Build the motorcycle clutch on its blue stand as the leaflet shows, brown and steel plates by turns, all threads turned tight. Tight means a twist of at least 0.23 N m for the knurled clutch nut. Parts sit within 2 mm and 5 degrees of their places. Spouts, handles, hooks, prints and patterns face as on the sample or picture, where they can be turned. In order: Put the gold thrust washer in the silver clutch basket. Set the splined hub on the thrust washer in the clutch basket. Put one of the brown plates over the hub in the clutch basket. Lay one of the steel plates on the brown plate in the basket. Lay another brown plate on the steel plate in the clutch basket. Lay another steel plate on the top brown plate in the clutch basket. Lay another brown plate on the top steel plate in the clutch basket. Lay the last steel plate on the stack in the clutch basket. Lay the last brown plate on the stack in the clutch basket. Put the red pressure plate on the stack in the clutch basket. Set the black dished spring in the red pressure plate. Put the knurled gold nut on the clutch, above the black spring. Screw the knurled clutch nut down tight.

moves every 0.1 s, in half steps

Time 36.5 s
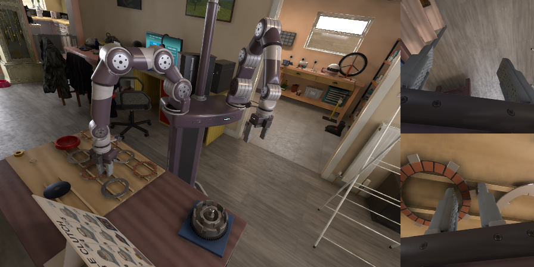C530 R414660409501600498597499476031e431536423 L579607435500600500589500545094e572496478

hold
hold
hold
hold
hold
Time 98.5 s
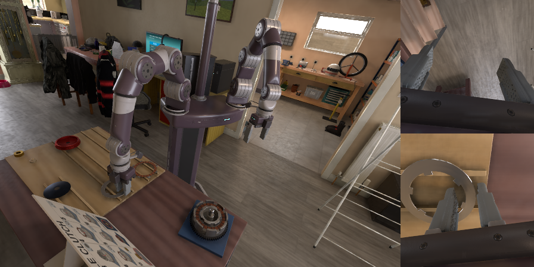C530 R441660386501600500592499460030e453537408 L579607435500600500589500545094e572496479

R502504502
hold
hold
R500498502500500500470
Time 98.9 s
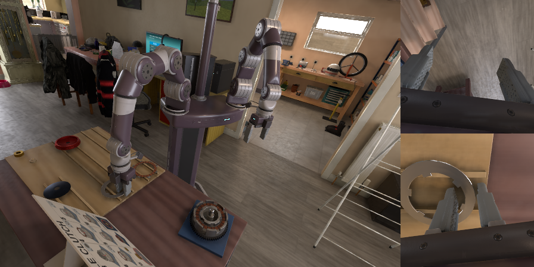C530 R441660386501600499592499460028e453538408 L579607435500600500589500545094e572496479

hold
hold
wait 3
R500482502
R502464502
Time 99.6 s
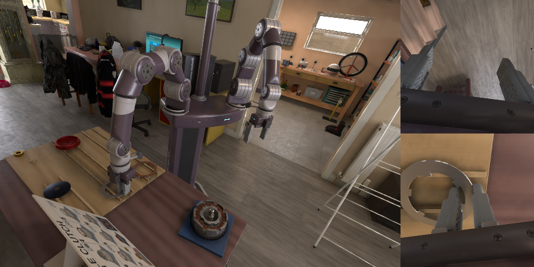C530 R441659386501600499592499460020e453537408 L579608435500600500589500545094e572496479

R508442500500502498500
R518428497500504498500
R543430488500508500500
R569440476500512500500
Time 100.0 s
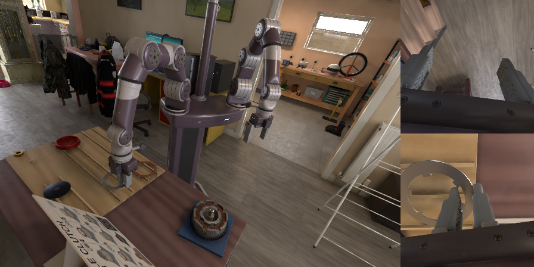C530 R445646385501600499590498457020e458526412 L579607435500600500589500545094e572496479

R588458469500514498500
R598474466500514498500
R600482462498516498500
R600484464498518496500
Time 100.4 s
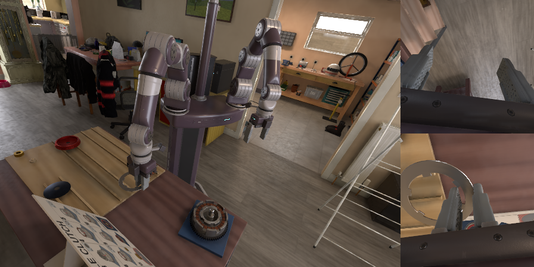C530 R465639377501600499585498447020e472521410 L579608435500600500589500545094e572496479

R600484466498518496500
R602484464498518496500
R602484464498520496500
R600484464498520496500
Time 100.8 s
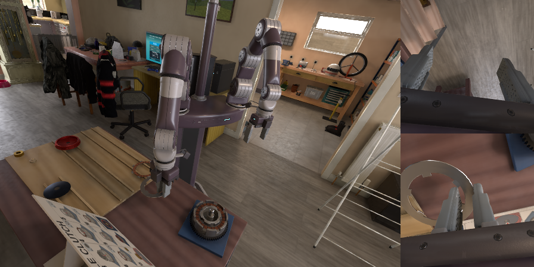C530 R486636368502600497576496435020e484521408 L579608435500600500589500545094e572496479

R600486464498518496500
R602490464498518498500
R602494466500516498500
R602496466498516496500
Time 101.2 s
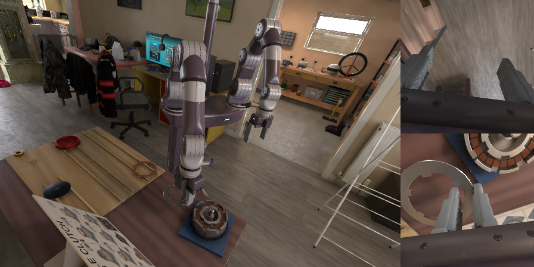C530 R507634360503600496567496426020e497523406 L579607435500600500589500545094e571496479

R602498464498514496500
R600500464498512498500
R592506469498510498500
R579514474498506498500
